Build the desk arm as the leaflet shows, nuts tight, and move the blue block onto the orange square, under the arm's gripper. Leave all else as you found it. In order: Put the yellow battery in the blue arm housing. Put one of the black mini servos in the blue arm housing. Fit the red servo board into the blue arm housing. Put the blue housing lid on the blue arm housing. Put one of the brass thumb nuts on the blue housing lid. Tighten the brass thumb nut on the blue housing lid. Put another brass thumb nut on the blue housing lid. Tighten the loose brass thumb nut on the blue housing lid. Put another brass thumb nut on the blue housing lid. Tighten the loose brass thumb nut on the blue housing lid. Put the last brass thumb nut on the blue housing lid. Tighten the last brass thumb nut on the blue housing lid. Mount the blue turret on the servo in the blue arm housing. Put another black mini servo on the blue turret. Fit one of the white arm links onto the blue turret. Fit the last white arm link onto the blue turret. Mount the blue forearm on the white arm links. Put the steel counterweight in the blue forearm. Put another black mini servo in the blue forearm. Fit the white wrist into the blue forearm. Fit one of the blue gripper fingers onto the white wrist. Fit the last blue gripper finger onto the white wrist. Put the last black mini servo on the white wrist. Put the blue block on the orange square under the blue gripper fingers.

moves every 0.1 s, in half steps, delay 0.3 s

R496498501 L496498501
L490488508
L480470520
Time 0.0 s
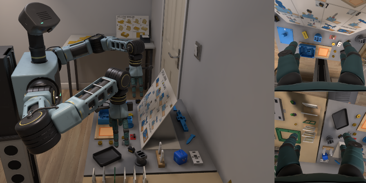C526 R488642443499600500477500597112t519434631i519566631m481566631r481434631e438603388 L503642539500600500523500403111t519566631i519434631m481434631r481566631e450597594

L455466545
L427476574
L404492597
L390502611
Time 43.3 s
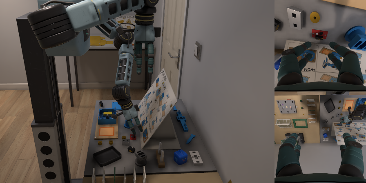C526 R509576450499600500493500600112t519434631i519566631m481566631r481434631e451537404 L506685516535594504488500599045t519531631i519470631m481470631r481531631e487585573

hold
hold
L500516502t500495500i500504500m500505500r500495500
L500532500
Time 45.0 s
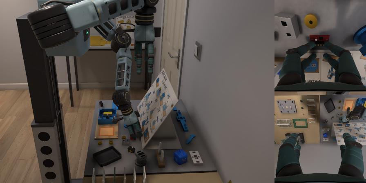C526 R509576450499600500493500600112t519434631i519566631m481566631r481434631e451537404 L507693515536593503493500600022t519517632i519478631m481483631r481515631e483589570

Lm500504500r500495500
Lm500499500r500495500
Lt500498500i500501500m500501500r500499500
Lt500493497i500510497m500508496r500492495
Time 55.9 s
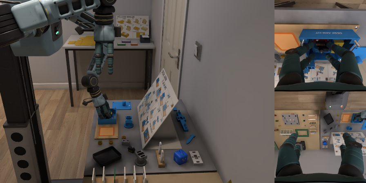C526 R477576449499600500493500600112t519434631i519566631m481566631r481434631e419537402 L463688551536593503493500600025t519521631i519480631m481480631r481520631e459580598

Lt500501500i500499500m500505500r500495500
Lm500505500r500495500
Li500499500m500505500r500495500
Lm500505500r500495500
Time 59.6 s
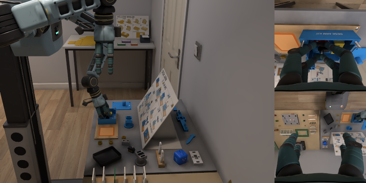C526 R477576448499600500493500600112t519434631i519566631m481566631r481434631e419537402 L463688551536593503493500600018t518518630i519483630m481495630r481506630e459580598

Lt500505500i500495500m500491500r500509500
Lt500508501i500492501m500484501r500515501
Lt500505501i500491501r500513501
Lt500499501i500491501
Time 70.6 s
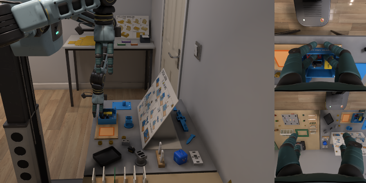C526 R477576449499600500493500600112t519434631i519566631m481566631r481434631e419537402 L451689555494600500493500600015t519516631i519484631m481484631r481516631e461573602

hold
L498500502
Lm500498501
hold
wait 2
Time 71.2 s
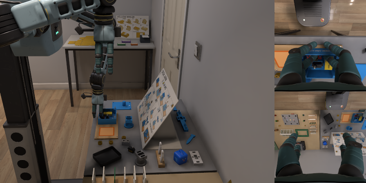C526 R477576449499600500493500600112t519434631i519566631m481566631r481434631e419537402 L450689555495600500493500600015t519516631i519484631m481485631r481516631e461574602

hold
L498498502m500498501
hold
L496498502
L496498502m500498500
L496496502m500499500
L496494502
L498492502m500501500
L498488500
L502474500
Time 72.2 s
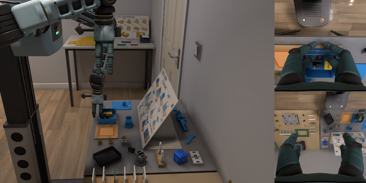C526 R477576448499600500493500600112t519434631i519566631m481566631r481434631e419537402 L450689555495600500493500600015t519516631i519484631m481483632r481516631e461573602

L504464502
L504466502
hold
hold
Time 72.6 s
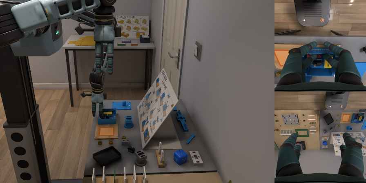C526 R477576449499600500493500600112t519434631i519566631m481566631r481434631e419537402 L451685555495600500493500600015t519516631i519484631m481483632r481516631e462571603

hold
hold
L507480515500490498500t500506500i500494500m500495500r500506500
L520462529500474494500t500513500i500486500m500487500r500514500
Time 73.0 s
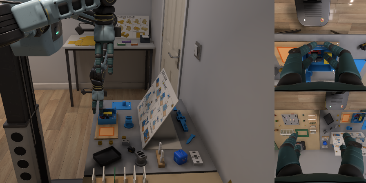C526 R477576449499600500493500600112t519434631i519566631m481566631r481434631e419537402 L451683555495600500493500600015t519516631i519484631m481483631r481516631e462569604

L542460561503446490500e476478585
L562470588503420484500e450498615
L579484612507400480500e427520627
L586490624511390481500e420524617
L589492630515388481500
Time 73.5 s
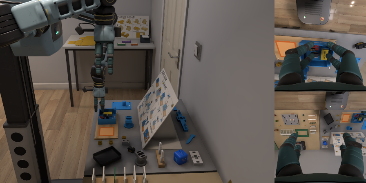C526 R477576448499600500493499600112t519434631i519566631m481566631r481434631e419537402 L455678560498600500477500597039t519528631i519473631m481473632r481527631e460566614

L589494630517386483500
L592496628521386485500
L590504624523386488500
L579524608523392492500
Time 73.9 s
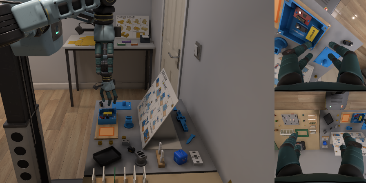C526 R477576449499600500493500600112t519434631i519566631m481566631r481434631e419537402 L466677576505600505433499575042t519529631i519470631m481471632r481530631e451569627

L562544586520404495500
L538542555514432497500
L518528529
hold
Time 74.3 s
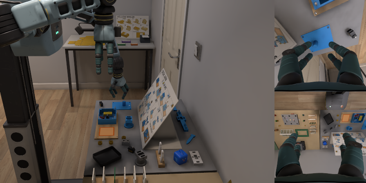C526 R477576449499600500493500600112t519434631i519566631m481566631r481434631e419537402 L482678597503598521401499517042t519529631i519470631m481471632r481530631e448571629

hold
hold
hold
L500500500
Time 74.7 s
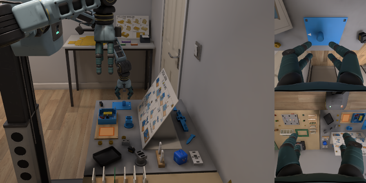C526 R477576449499600500493500600112t519434631i519566631m481566631r481434631e419537402 L486682602498597526400499494042t519529631i519470631m481471632r481530631e449574626

hold
hold
hold
L498518500t500495500i500505500m500506500r500495500
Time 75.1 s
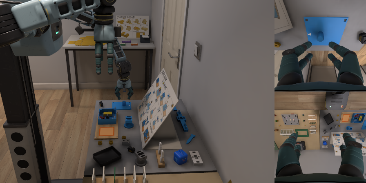C526 R477576449499600500493500600112t519434631i519566631m481566631r481434631e419537402 L486683602498597526400500494042t519529631i519470631m481471632r481530631e449574626

L498536500
L498548500t500494500i500505500m500506500r500495500
L496546500t500494500i500505500m500506500r500495500
L498532500t500494500i500505500m500506500r500495500
Lt500494500i500505500m500506500r500495500
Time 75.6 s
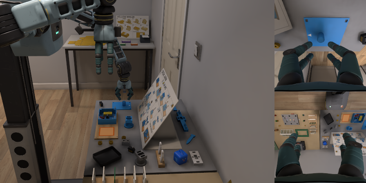C526 R477576449499600500493500600112t519434631i519566631m481566631r481434631e419537402 L486686602498597526400500494035t519525631i519474631m481475632r481526631e449577624

L498506500t500494500i500505500m500506500r500495500
Lt500494500i500505500m500506500r500495500
Lt500497500i500505500m500506500r500495500
Lt500500499i500500499m500506500r500495500
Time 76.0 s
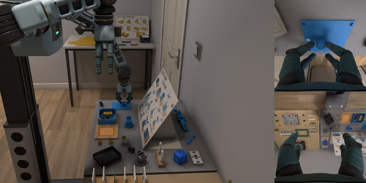C526 R477576449499600500493500600112t519434631i519566631m481566631r481434631e419537402 L486691602498597526400500494022t519518631i519479631m481481632r481521631e449580621

Li500500499m500506499r500495500
Lm500506499r500495500
Lm500506500r500495500
Lm500505500r500495500
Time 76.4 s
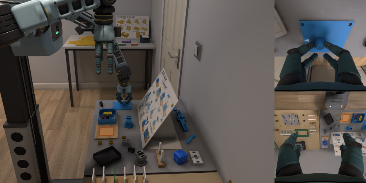C526 R477576449499600500493500600112t519434631i519566631m481566631r481434631e419537402 L486691602498597526400500494019t519516632i519481632m481487632r481516631e449580621

Li500499500r500495500
Lr500495500
Lr500495500
Lt500493497i500512496m500512494r500489494
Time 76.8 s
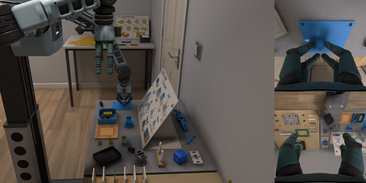C526 R477576449499600500493500600112t519434631i519566631m481566631r481434631e419537402 L486691602498597526400500494020t519517631i519480631m481494631r481510631e449580621

Lt500485494i500524490m500523486r500478487
Lt500480491i500532485m500531479r500471480
Li500530485
Lt500481491
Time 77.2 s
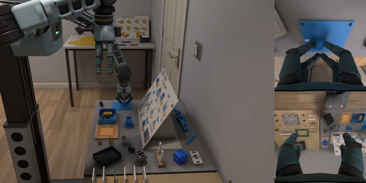C526 R477576449499600500493500600112t519434631i519566631m481566631r481434631e419537402 L486691602498597526400500494018t519515630i519481630m481495631r481507631e449580621

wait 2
L496466500500510500500
L494432494500524500500
L486404469500552500500
L476400442500580500500
L462420407500600500500
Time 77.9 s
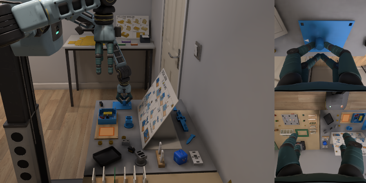C526 R477576449499600500493500600112t519434631i519566631m481566631r481434631e419537402 L486687602499597526400500498015t519514630i519482630m481496631r481506630e449577624

L454446383500610500500
L447468366500614500500
L445482358500616500500
L446490356500614500500
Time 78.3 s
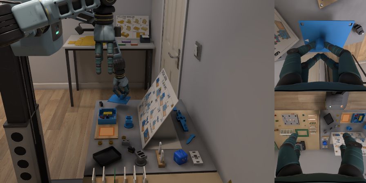C526 R477576449499600500493500600112t519434631i519566631m481566631r481434631e419537402 L482674590511597523410501543015t519514630i519482630m481496631r481506630e450569628

L445496358498614500500
L449508370498608500500
L455518389498596500500
L469518426498568500500
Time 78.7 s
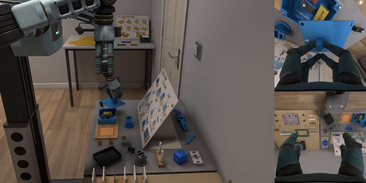C526 R477576449499600500493500600112t519434631i519566631m481566631r481434631e419537402 L475672571522597514445500583015t519514630i519482630m481496631r481506630e455569622

L483512461
L491504485
hold
hold
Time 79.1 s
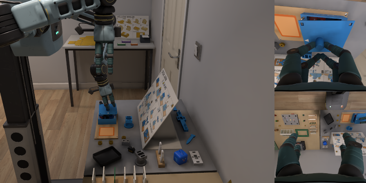C526 R477576448499600500493500600112t519434631i519566631m481566631r481434631e419537402 L469675553526597501492501600015t519514630i519482630m481496631r481506630e460571609

hold
hold
hold
L498502502502500500500
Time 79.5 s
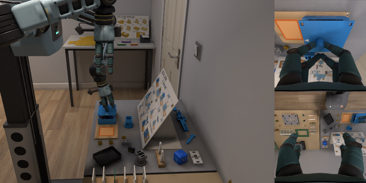C526 R477576449499600500493500600112t519434631i519566631m481566631r481434631e419537402 L468675553526597500494501600015t519514630i519482630m481496631r481506630e460571609

L498506502
L498510500
L500512500502500500500
L498514502
L498514502
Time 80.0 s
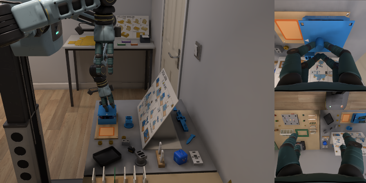C526 R477576449499600500493500600112t519434631i519566631m481566631r481434631e419537402 L468675553526597501494501600015t519514630i519482630m481496631r481506630e460571608

L498514502
L498514502
L498514502
L498514502
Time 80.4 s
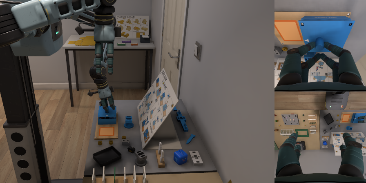C526 R477576448499600500493500600112t519434631i519566631m481566631r481434631e419537402 L469678552526597502494500600015t519514630i519482630m481496631r481506630e460573607

L498510502
hold
hold
hold
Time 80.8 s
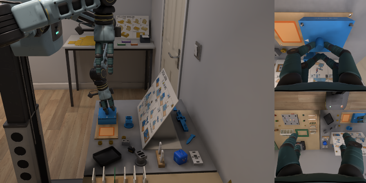C526 R477576449499600500493500600112t519434631i519566631m481566631r481434631e419537402 L469680553526597502494500600015t519514630i519482630m481496631r481506630e460574606

Lt500490496i500515494m500516491r500485492
Lt500501500i500501500m500501500r500501500
Lt500502500i500498500m500498500r500502500
Lt500504500i500496500m500496500r500504500
Lt500509500i500491500m500486500r500513500
Lt500510501i500490500m500484500r500513500
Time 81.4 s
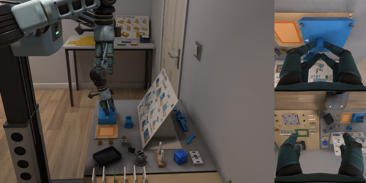C526 R477576449499600500493500600112t519434631i519566631m481566631r481434631e419537402 L469680552526597502494500600018t519515630i519481630m481495631r481508631e460574606

Lt500504501i500496501m500486500r500511500
Li500502501
Li500505500
Li500504500
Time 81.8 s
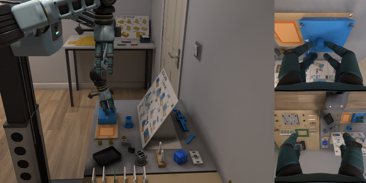C526 R477576449499600500493500600112t519434631i519566631m481566631r481434631e419537402 L469680553526597502494500600036t519525631i519472631m481481631r481520631e460574606

hold
hold
L498474500500484500500t500506500i500494500m500493500r500507500
L498452498500466500500
L497442488500436498500
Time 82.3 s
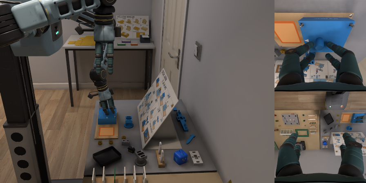C526 R477576448499600500493500600112t519434631i519566631m481566631r481434631e419537402 L469680552526597502494500600030t519523631i519477631m481477631r481523631e460574606

L497450478500408498500
L496466464502390498500
L495482456502380498500
L493494449502376498500
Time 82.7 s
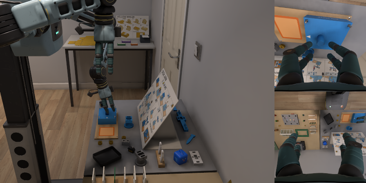C526 R477576449499600500493500600112t519434631i519566631m481566631r481434631e419537402 L468674552525597507474500597041t519529631i519471631m481471631r481529631e460573607

L493502449502376498500
L493506449502376498500
L493510451502376498500
L493512451502376498500
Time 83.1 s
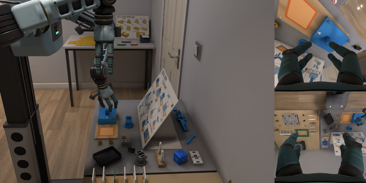C526 R477576448499600500493500600112t519434631i519566631m481566631r481434631e419537402 L468671545516596522422499562042t519529631i519471631m481470631r481530631e458581598

L493514451502376498500
L495514452502378498500
L495514454500378500500
L495514454500378500500
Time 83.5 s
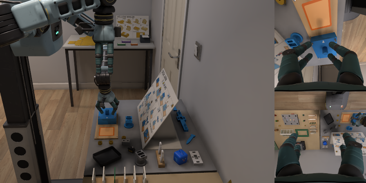C526 R477576448499600500493500600112t519434631i519566631m481566631r481434631e419537402 L467673538502596528400499508042t519529631i519471631m481470631r481530631e456586591

L495514456500376500500
L495514456502376500500e474528476
L493516457502376500500
L493516455500378500500
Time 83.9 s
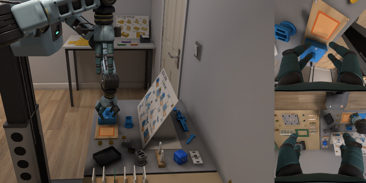C526 R477576448499600500493500600112t519434631i519566631m481566631r481434631e419537402 L466675529481596523421499438042t519529631i519471631m481470631r481530631e451592582

L493516455500378500500
L493514457500376502500
L493514457500376502500
L493514457498376502500
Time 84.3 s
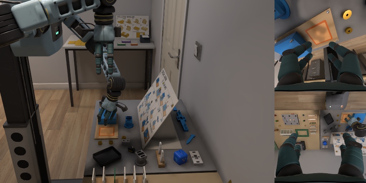C526 R477576448499600500493500600112t519434631i519566631m481566631r481434631e419537402 L465678522470595507476500403042t519529631i519471631m481470631r481530631e448596580

L491516455498376502500
L491516455498376502500
L491514455498376500500e449536519
L489514455498376500500
